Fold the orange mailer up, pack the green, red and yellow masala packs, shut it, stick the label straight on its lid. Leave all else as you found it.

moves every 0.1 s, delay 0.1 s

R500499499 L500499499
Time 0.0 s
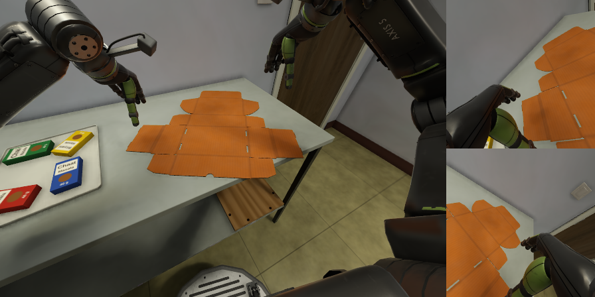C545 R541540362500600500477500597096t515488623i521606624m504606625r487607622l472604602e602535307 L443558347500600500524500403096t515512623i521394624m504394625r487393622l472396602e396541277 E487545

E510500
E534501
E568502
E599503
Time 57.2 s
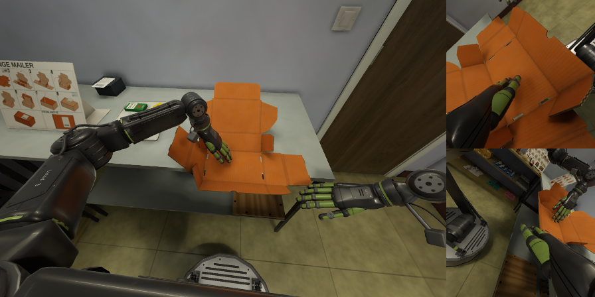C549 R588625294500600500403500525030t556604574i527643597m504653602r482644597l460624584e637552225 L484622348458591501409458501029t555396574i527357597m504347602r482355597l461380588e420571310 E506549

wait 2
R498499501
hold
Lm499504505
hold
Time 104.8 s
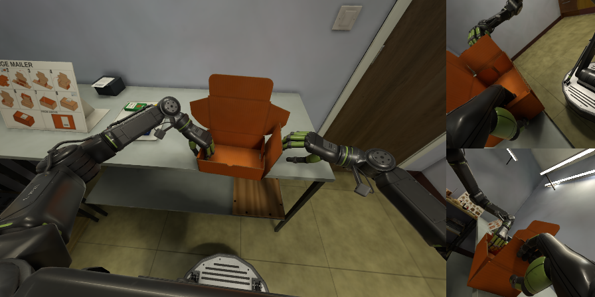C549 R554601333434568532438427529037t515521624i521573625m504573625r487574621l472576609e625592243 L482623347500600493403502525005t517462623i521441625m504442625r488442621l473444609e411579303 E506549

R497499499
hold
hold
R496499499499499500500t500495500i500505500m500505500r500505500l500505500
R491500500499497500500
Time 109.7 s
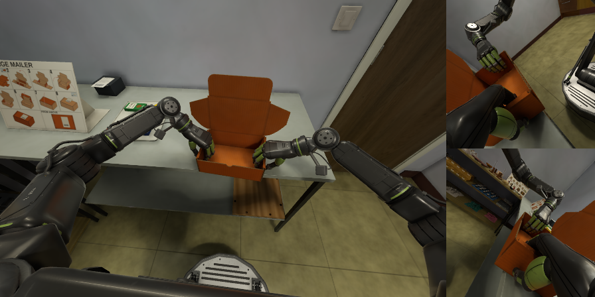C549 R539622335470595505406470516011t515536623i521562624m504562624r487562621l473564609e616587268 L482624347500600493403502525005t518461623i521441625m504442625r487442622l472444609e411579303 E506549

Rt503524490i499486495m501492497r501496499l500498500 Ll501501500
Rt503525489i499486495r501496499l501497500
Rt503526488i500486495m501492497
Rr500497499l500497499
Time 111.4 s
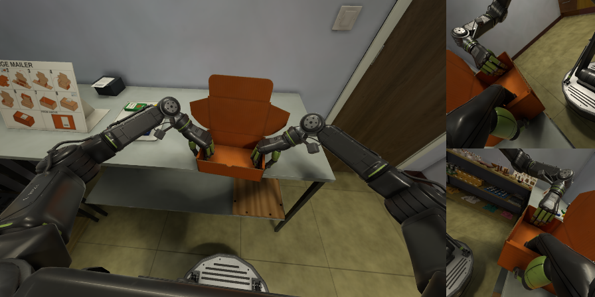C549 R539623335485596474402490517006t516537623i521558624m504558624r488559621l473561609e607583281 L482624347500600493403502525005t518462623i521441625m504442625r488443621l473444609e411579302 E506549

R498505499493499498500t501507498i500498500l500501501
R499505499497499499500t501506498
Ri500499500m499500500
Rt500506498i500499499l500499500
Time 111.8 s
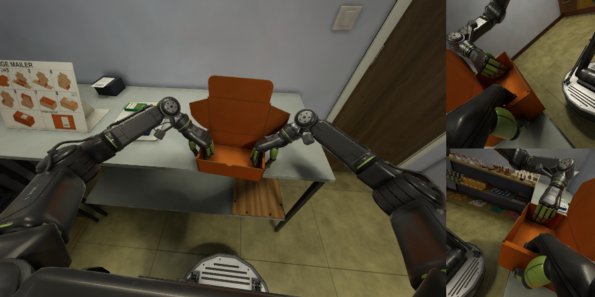C549 R539623336488593465402494517006t516537624i521558625m505557624r488559621l473563609e603583285 L482624347500600493403502525005t518462623i521441625m504442625r487443622l473444609e411579303 E506549

R499504498
hold
R499504498498500500500t500511496i500497499m501499499r500499500l500499500
Rt502521491i499491497m501496498r500498499l500498499
Rt503528487i499487495m501494497r500497499
Rm500494497r500497499
R498505499t502528487i499487495m500493497
R498506499
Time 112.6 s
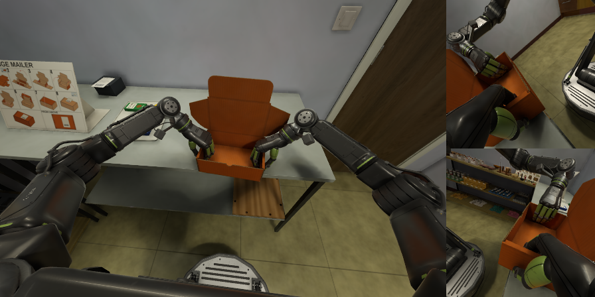C549 R539624336489593465402494516004t517538623i521557624m504557624r488557621l473560608e603583285 L482624347500600493403502525005t518462623i521441625m504442625r487443622l473444609e411579303 E506549

R499508498497501500500
R499510499 Li500503499m500502500l501500500
R499511499496500500500t503529486i500486494
R499512498
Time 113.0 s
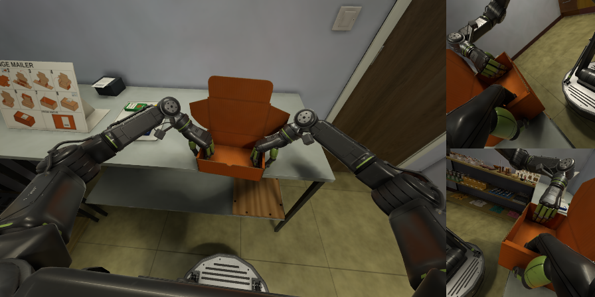C549 R539624336489593465402494516003t517538623i520557624m504556624r488556621l473560608e603583286 L482624347500600494403502525005t517462623i521441625m504442625r487443622l473444609e412579303 E506549

hold
R499512498
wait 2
R499510498498501500500t501526488i498488495m500495498
R499508498500501499500t500520492i498491497m500496499r500499500
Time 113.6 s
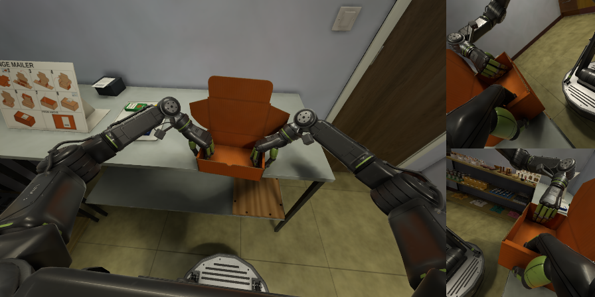C549 R539624337489593466401494516003t517538623i522557624m504556624r488556621l473560608e603583286 L482624348500600494403502525005t517462623i521441625m504442625r487443622l473444609e412579303 E506549

R499505498502500499500t500516493i499493497m500497499l500501501 L501499500
R499502500505500499500t500514495i500494498m500498499r500499500e506497497 L501499501
R500500504507500499500t499512496i500495498m500498499r500499500 L502499505
R501499509508500499500t499510497i499496499l500499500 L503498510
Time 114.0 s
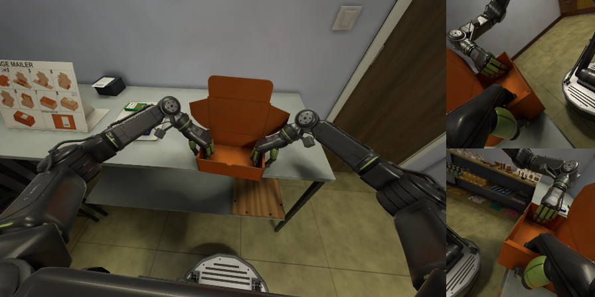C549 R539623337490596473401494515005t517538623i521557624m504557625r488557621l473561609e605581285 L482623348500600493403502525005t518462623i521441625m504442625r487443622l473444609e413578304 E506549

R502499514507500499500t499509497m500498499 L505498515
R503500518506500498500i500497499 L506499518i500502500m500502499l499500500
R504500519506500498500t500508498 L506499520
R504500520507500499500m500499500l500499500 L506499520501500500500e520492511
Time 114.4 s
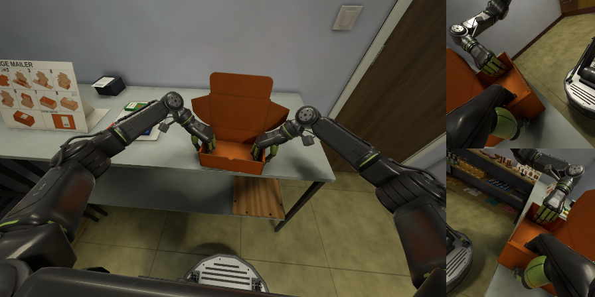C549 R540623343492598481401495514005t517537623i521557625m504557624r488557621l472560609e604581286 L483623355500600493403502525005t518462623i521441625m504442625r487443622l473444609e417578306 E506549

R504501520507500499500 L506499521l500501500
R503501519506500499500t499508497 L506499521t500491497
R503501518505500499500l500499500 L505499519
R503501516505500499500t499506498i500498499 L505498516t500493498m500501499
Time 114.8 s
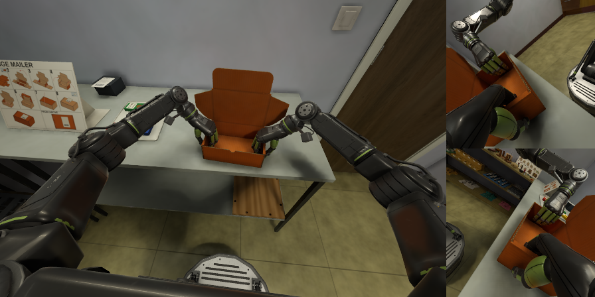C549 R542623352493599490401494514005t518537624i521558625m504557625r488557621l472559609e601580288 L485623364500600493403502525005t518462623i521441625m504442625r487443622l473444609e426575311 E506549

R501500511504500499500t500502500i500499500m500499500r500499500 L504498511t500498500i500501500m500501500r500501500
R500500506503500499500t500499500i500501500m500501500r500501500l500502500 L503498506t500501500i500499500m500499500r500499500l500499500
Rt500497500i500503500m500504500r500504500l500504500 Lt500503500i500496500m500497500r500496500l500496500
R499499499t500496500i500506500m500506500r500506500l500506500 L501497499t500504500i500494500m500494500r500494500l500494500
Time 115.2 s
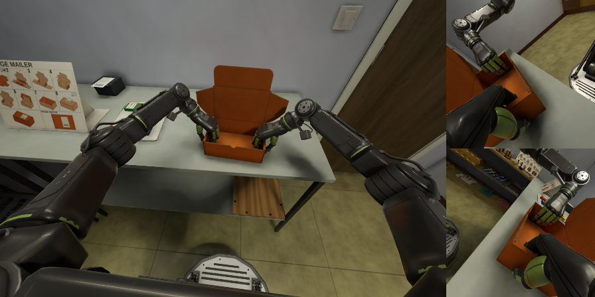C549 R543623357494600495401495514008t518535624i521558625m504558625r488557621l472559609e599579290 L486623368500600493403502525008t519464624i521441626m504442625r487443622l473444609e433573313 E506549

R499496497t498488500i500512500m500512500r500512500l499512500 L500495498t498512500i500490500m500489500r500488500l500488500
R500491497501501499500t498491500i500506501m500506500r500508500l500508500 L499491497501499500500t497510500i500495500m500494500r500493500l500493500
R501481497502502498500t498491500i500507501m500508500r500509500l501509500 L498481496502498500500t497510500i500494500m500492500r500491500l500489500
R501472496502503498500t499496500 L497471495503498500500m500496500l500492500
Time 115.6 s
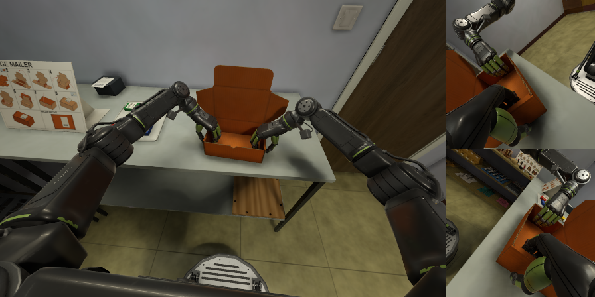C549 R543621356495600495401496514027t516525624i521568625m504568625r488568621l472570609e600578289 L486621367500600494403501524027t516474624i521432626m504433625r487433622l473434610e432572312 E506549

R503465493502504498500 L496464493503496499500
R506463489503506498500t499500500m501500500r500501500l500500499e518483493 L493463490503493498500t500504501i500495500m500495500r500495500l500493500e473489494
R514469481503509499500m500499500r500499500l500499500 L487466484503487496500t500516501i500484500m500484500r500484500l500484500
R522477471503512502500t500501500r500499500 L480472478502481493500t500519501i500480500m500483501r500482500l500481498
